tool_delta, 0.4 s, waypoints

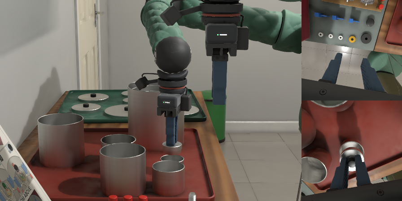R 51 386 1175, 0 100 0, 27 0 96, 14. L 114 192 828, 0 100 0, 9 0 100, 38. Base. Camera 479, 0 24 97, 100 0 0

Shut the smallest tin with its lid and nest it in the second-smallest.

R499500509500500500486 L500500500500500500500 B500500500
